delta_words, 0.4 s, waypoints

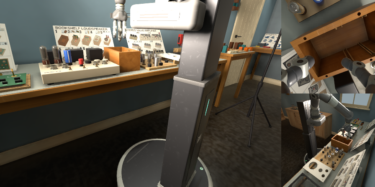R -146 63 1117, -2 100 -3, 10 -3 -99, 55, tips 0 -40 176, 30 125 157, 0 38 178, -30 125 157. Base. Camera 1086, 1 41 91, 100 -4 0

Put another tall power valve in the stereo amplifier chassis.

R right 87 down 14 away 93 tipaway 2 ccw 17 tipright 1 open 1t500500500i500500500m500501500r500500500 B500500500
